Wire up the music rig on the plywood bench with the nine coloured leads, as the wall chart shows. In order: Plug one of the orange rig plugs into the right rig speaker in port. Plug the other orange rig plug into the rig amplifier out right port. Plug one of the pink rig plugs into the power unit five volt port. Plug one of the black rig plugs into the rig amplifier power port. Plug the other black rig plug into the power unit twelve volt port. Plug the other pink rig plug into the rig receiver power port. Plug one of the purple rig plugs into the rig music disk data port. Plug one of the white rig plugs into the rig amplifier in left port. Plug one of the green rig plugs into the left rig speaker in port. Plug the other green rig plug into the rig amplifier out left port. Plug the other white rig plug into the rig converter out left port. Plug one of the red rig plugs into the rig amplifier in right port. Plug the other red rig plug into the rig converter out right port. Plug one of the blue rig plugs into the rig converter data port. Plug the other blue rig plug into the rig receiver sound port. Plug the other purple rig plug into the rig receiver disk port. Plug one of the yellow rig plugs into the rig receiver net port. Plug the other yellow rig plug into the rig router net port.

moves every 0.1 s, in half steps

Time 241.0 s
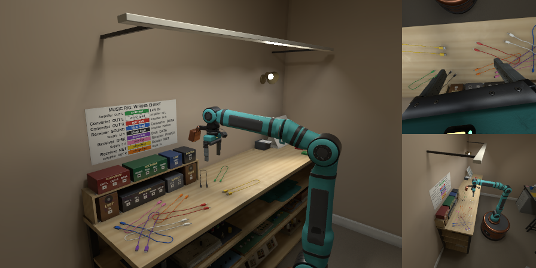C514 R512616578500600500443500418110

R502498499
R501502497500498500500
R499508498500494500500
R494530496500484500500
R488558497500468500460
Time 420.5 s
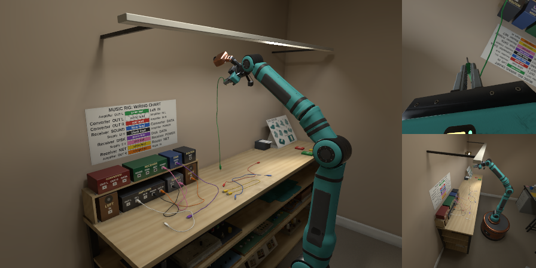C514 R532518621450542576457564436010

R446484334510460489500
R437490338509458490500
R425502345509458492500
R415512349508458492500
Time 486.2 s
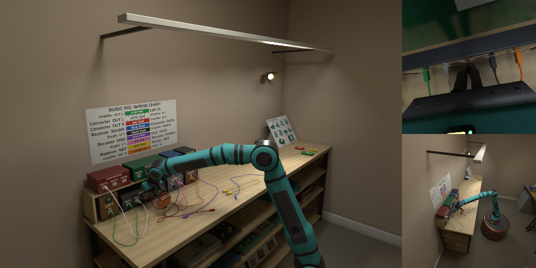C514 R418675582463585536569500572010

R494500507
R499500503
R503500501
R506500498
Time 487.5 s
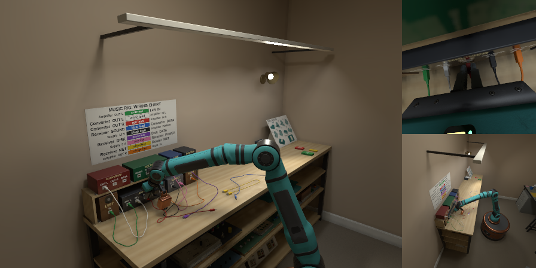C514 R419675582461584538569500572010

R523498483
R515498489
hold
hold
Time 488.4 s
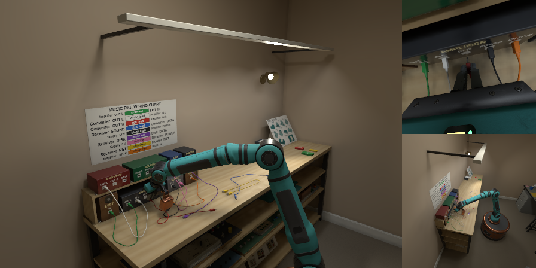C514 R422676578461584537569500572010

R494494507
R490496511
R487496514501500502500
R487498516
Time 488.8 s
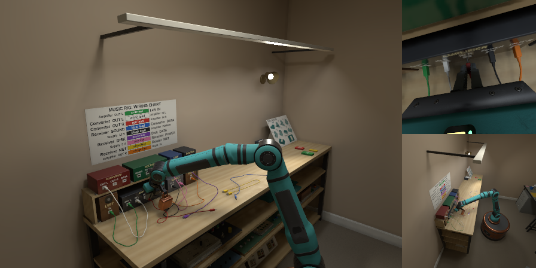C514 R420675580461584538569500572010

R487498516
R485496515
R483496516
R487496514
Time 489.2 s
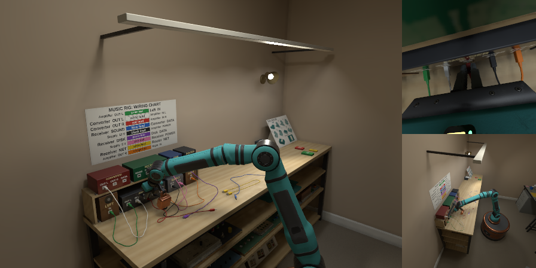C514 R418675582462584538570500572010

hold
R494498507
R501498502
R504498498
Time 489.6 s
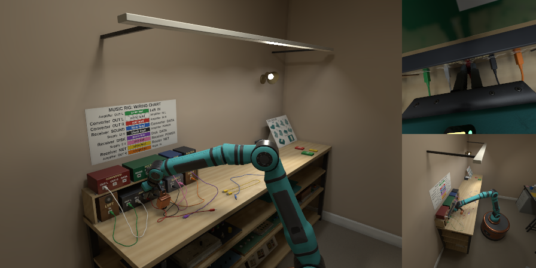C514 R418675583461584538569500572010

R507498495
hold
hold
hold
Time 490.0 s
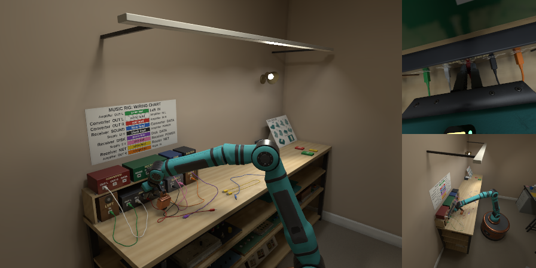C514 R418675583460583539569500572010

R507496497499500498512
hold
R506496498
hold
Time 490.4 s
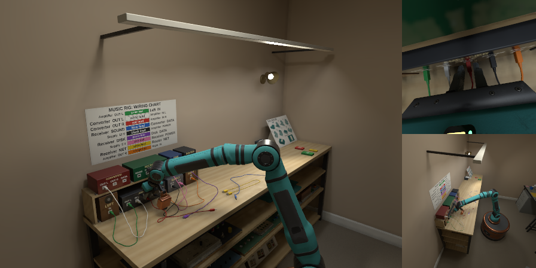C514 R418675582461583538569500572022

hold
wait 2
R504492498
R509486496500500500505
R518470490500502500500
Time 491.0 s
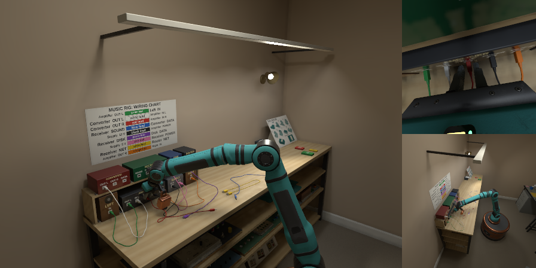C514 R418675582461584538569500572022

R532458484500508500500
R558454477498524501500
R586460476497544499500
R621474478495570498500
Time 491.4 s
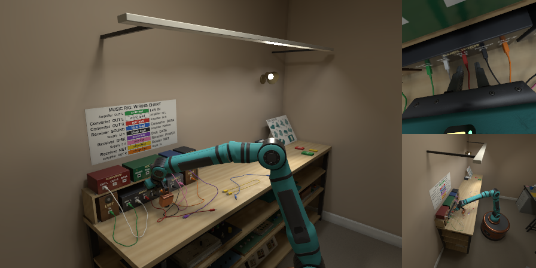C514 R426669578465584542577500564027

R650490479494592496500
R669502477492608497500
R679506475492618497500
R682508474493620499500
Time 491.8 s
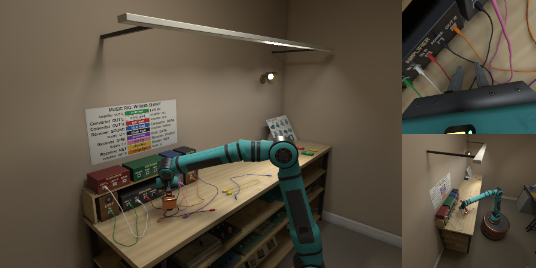C514 R452668574492586550599501514027

R684506471493622499500
R684508467491622499500
R681508466492622501500
R676512463493620503500
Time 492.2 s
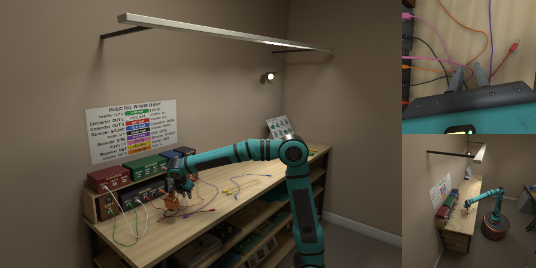C514 R481670569523589540585501448027

R670518464493614503500
R644524466493600503500
R616528472494580502500
R575526481496554502500
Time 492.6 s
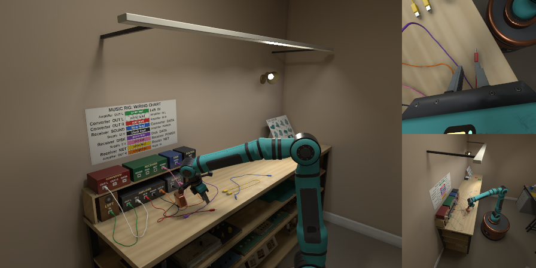C514 R505674563538591518542501409027

R544522490498530501500
R519514494
R508508499
hold
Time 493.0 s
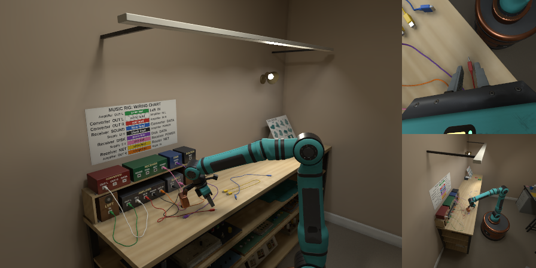C514 R511677562540591513530500405027

hold
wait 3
R502500499
hold
hold
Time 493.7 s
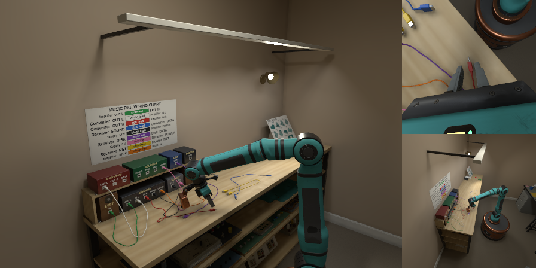C514 R511677562540591512530500405027

hold
R502502499
R502508499500502500500
R501520497
R501530497
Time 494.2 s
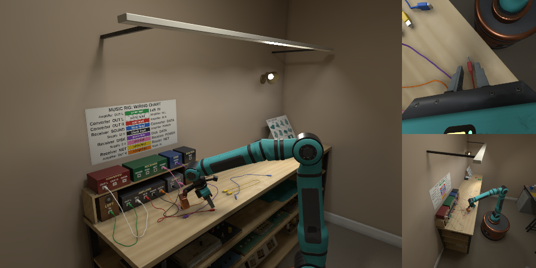C514 R511679562540591512529500404027

R502534499
R502532499
R502524499
R502514499
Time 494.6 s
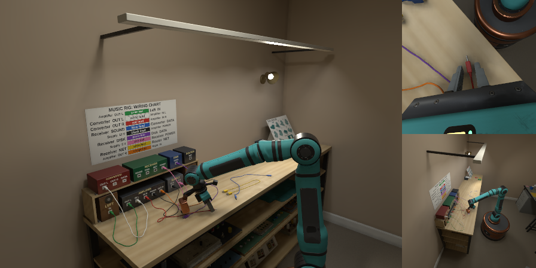C514 R510685561541591512529500404027

hold
hold
hold
R502498499500500500473
hold
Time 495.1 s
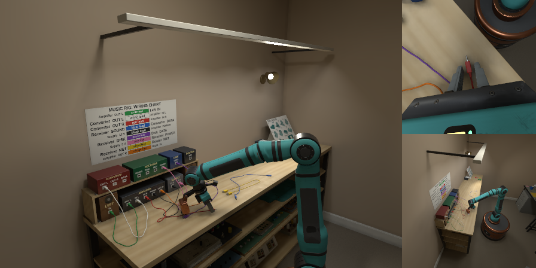C514 R511685561540591512529500404026

hold
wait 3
R503492501
R503486501
R500470500
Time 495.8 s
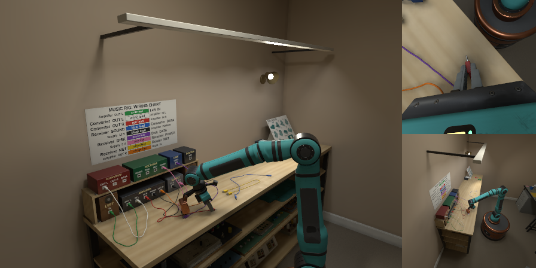C514 R511685562541591512529500404010

R493454499500496500500
R472438495500484500500
R444428491500468500500
R409428485502450499500
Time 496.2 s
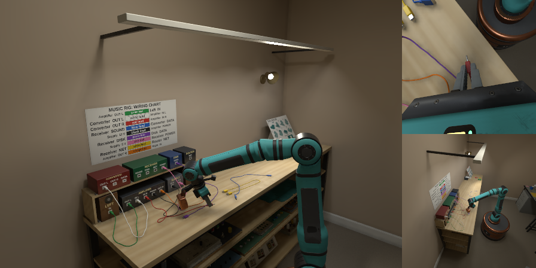C514 R508678561540591514533500406010

R378432480502434499500
R357440477502424499500
R347444474500418500500
R342446472500416500500
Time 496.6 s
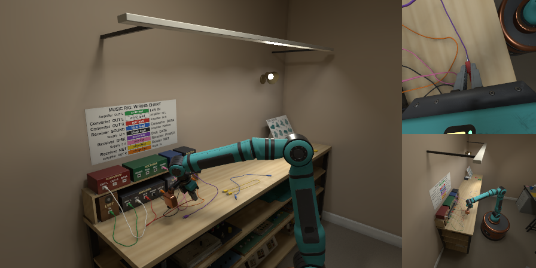C514 R485666558531590530570500428010

R342446472500414500500
R339448471502414499500
R339448471503414501500
R339448471503414501500
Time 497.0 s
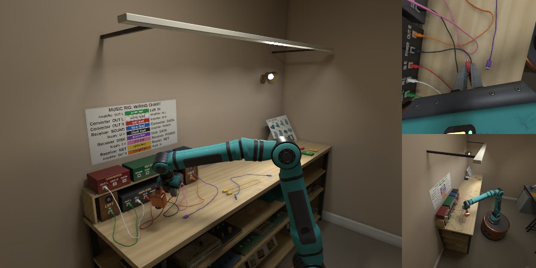C514 R458657553514590541595499470010

R341446468501414502500
R341446468501414502500
R340446467501414502500
R338448467502412504500
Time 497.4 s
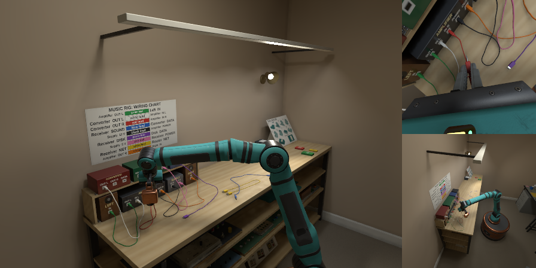C514 R431649548493590543598499518010

R338450467502414504500
R347458472502420504500
R361466479501430502500
R391480490501448502500
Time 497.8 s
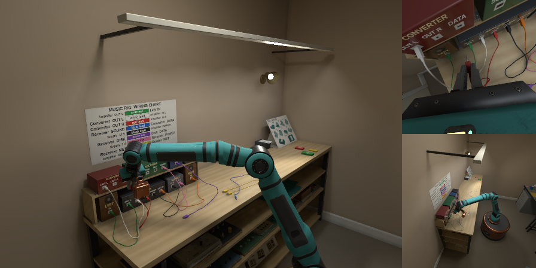C514 R408642544476590537583499556010

R424490500499466503500
R457496506499482503500
R478500509
R491500508
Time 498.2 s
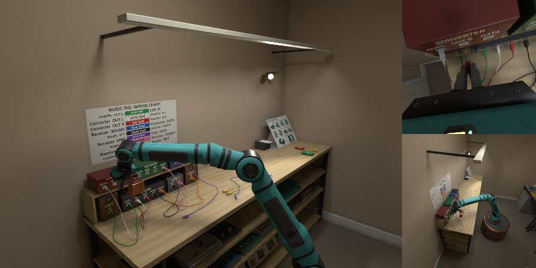C514 R395641544469590531570500572010

hold
R500498504
hold
R502496504
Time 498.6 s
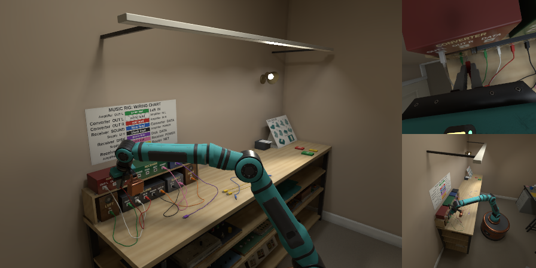C514 R394642545469590531570500572010

R501496502
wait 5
R504496500
hold
hold
R503496503
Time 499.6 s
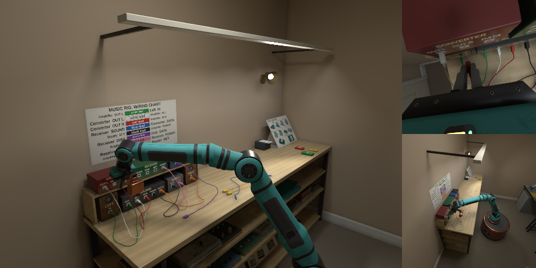C514 R394642545469590531570500572010

R500496504501498502500
R495496509
R492496512
R488496514
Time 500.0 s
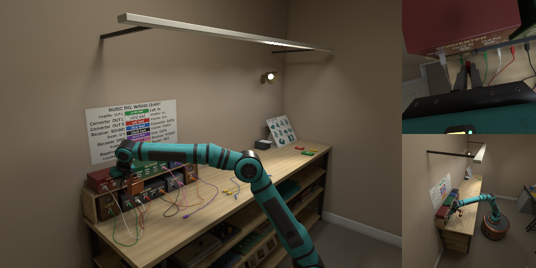C514 R393641546468589531569500572010

R487496514
R487496514
R487496516
R487494516
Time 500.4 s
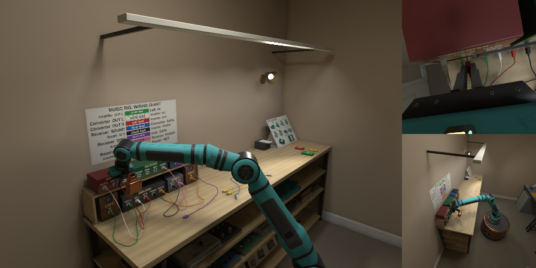C514 R391641548468589531569500572010

R487496516
R486496517
R486496517
R487496516
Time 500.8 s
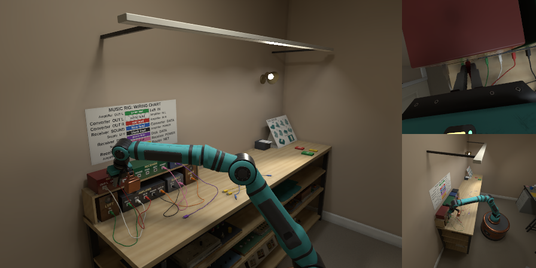C514 R389641550469590530569500572010

hold
R497496508
R500498504502500504500
R503498501
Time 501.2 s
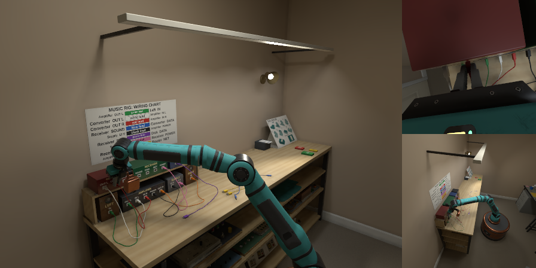C514 R388641551469590530569500572010

R506498499
R506496499
R506496499
hold
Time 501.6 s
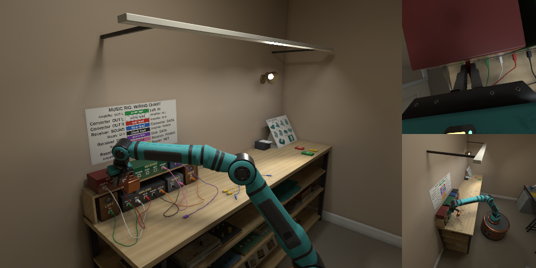C514 R388641551468590530569500572010

hold
R506496499500500500513
hold
hold
hold
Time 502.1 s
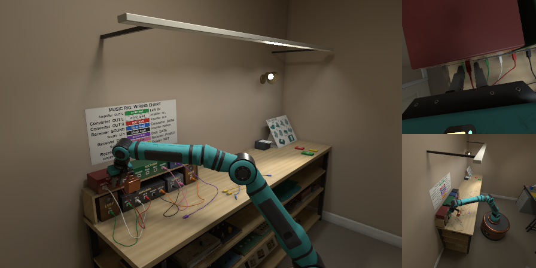C514 R388641550467590530569500572023

R503498501
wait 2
R506492499
R509484496500502500506
R518470492
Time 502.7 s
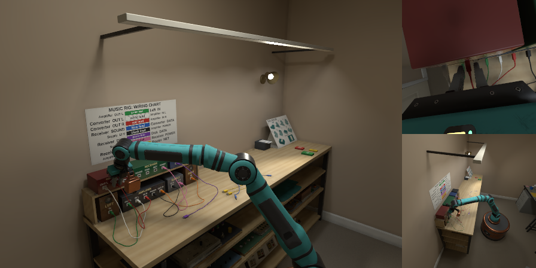C514 R389641550468590531569500572026

R528458490500506500500
R553458501497520499500
R578466519497540497500
R609486545493564494500
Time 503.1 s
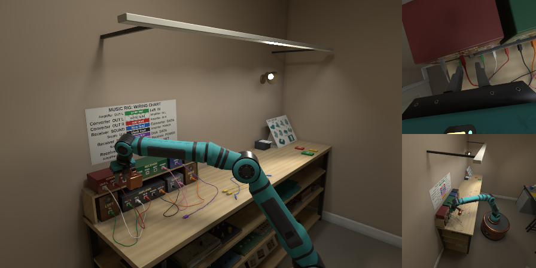C514 R396635550471590533576501565029

R633502567489584494500
R651516583487598495500
R658522589485606496500
R661524590483610496500
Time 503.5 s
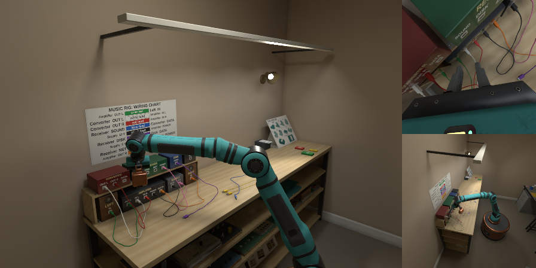C514 R418637562491593536598501520029

R660526588482610499500
R660524588481610502500
R659524586482610503500
R656524585483610507500
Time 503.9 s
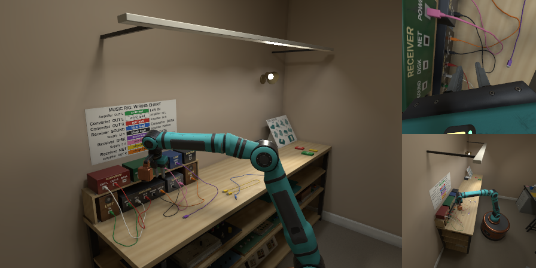C514 R441641574508596527594501465029

R654524584485610511500
R652524585488608512500
R652524585490608513500
R650524586493608514500
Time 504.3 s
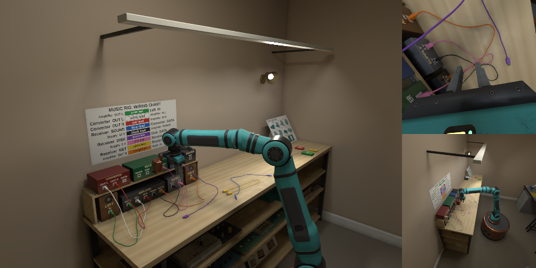C514 R469646589514599509548501412029

R648524586496608515500
R646524587497608514500
R645524588500608515500
R645524590504608514500
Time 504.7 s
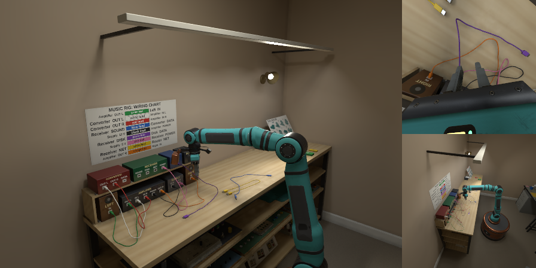C514 R494651604508600499488500401029

R645524590506608513500
R646524592507608512500
R646524592508608509500
R647522594510608509500
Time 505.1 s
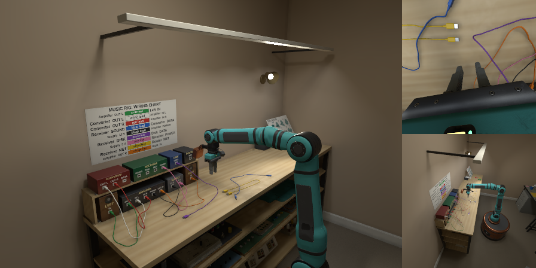C514 R518655619499600499432499427029

R647524594513608505500
R650522595514608503500
R650524595513608501500
R650524595513608499500
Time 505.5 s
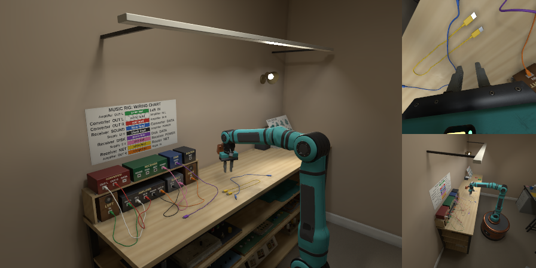C514 R542659634498600506402499481029

R651524594513608499500
R651522592513608494500
R653522593512608493500
R652522591509608492500
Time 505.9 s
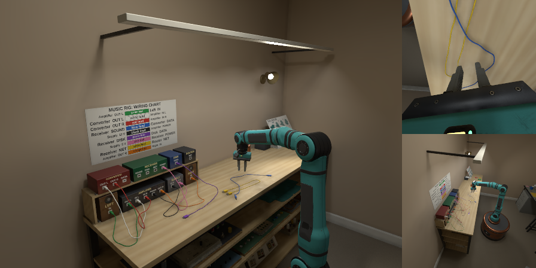C514 R567664649504599511410499543029

R654524590509608492500
R654524590509608490500
R654524589508608488500
R651528587505606487500
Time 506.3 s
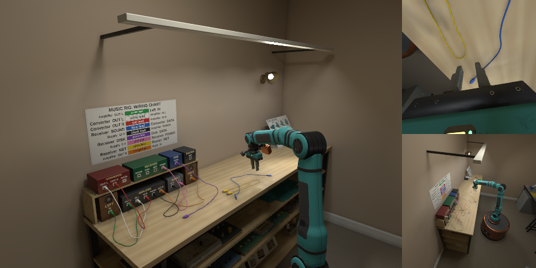C514 R593668664515599509452500588029

R645532584503602486500
R624536571501588487500
R598536556502570488500
R563530536501544491500
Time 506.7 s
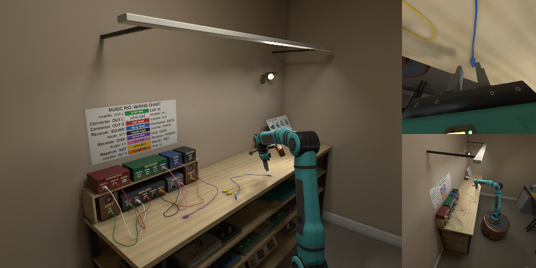C514 R612673675522597500498500600029

R534524518501524493500
R514514507
hold
R502502499500500500500
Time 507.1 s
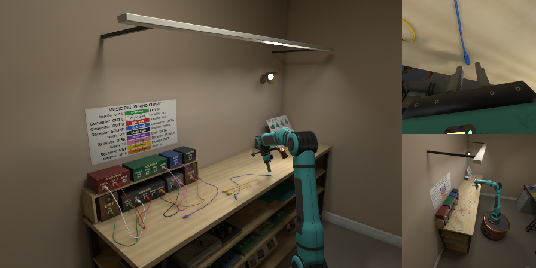C514 R619677678525597497514500599029

hold
hold
hold
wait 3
R497496497
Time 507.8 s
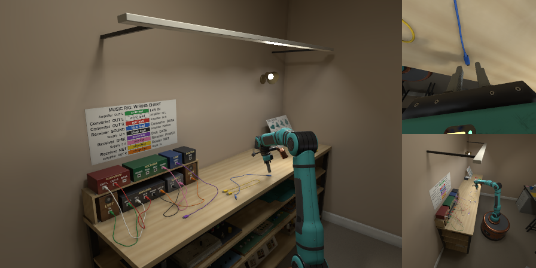C514 R619678678525597496514500599029

hold
hold
R500498496
hold
hold
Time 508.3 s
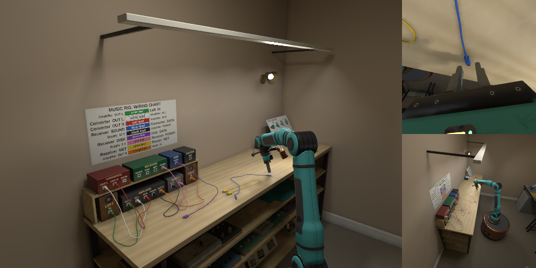C514 R618678678525597496514500599029

hold
R499500498
R498506496
R500518496
R499530494500502500500
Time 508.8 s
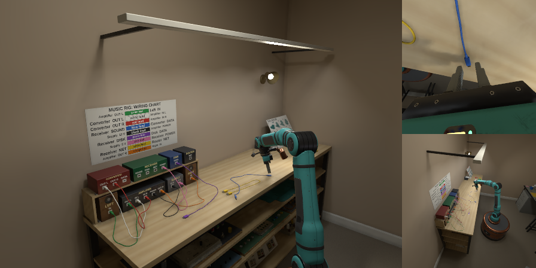C514 R618679678525597496514500599029

R500534496
R500530496
R501520497
R501510497
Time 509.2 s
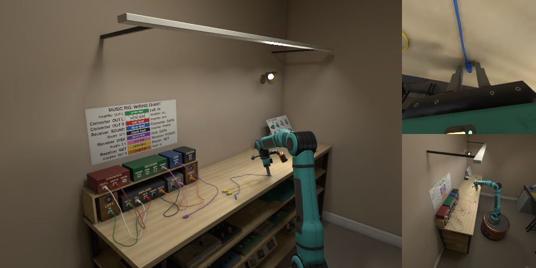C514 R618684677525597496515500599029

hold
hold
R499498498500500500471
hold
